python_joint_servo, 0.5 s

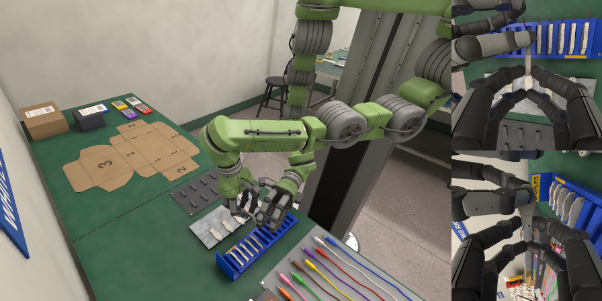R joints -41 -27 33 89 112 36 53, 533 50 96, 95 24 -20, -21 0 -98, 10, tips 19 -13 146, 18 13 146, -18 6 143, -18 -6 143. L joints -28 36 41 19 115 149 -37, 542 -25 98, -21 19 -96, 98 -2 -21, 4, tips 19 11 147, 18 -9 147, -18 -7 147, -18 7 147. Torso joints 666. Base. Camera 897 277 636, -55 -60 -59, -75 66 2
right.servo_j([-0.719, -0.477, 0.583, 1.546, 1.960, 0.634, 0.933])
right.gripper.move(0.010)
right.move_thumb(0.019, -0.013, 0.146)
right.move_index(0.018, 0.013, 0.146)
right.move_middle(-0.018, 0.006, 0.143)
right.move_ring(-0.018, -0.006, 0.143)
left.servo_j([-0.487, 0.637, 0.724, 0.339, 2.000, 2.597, -0.641])
left.gripper.move(0.004)
left.move_thumb(0.019, 0.011, 0.147)
left.move_index(0.018, -0.009, 0.147)
left.move_middle(-0.018, -0.007, 0.147)
left.move_ring(-0.018, 0.007, 0.147)
torso.move(0.666)
base.move(0.000, 0.000, 0.000)

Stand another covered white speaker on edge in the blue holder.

right.servo_j([-0.719, -0.477, 0.584, 1.545, 1.961, 0.635, 0.930])
right.gripper.move(0.012)
right.move_thumb(0.019, -0.014, 0.146)
right.move_index(0.018, 0.014, 0.146)
right.move_middle(-0.018, 0.007, 0.144)
right.move_ring(-0.018, -0.007, 0.143)
left.gripper.move(0.000)
left.move_thumb(0.019, -0.001, 0.142)
left.move_index(0.018, 0.007, 0.139)
left.move_middle(-0.018, 0.008, 0.139)
left.move_ring(-0.018, -0.008, 0.139)
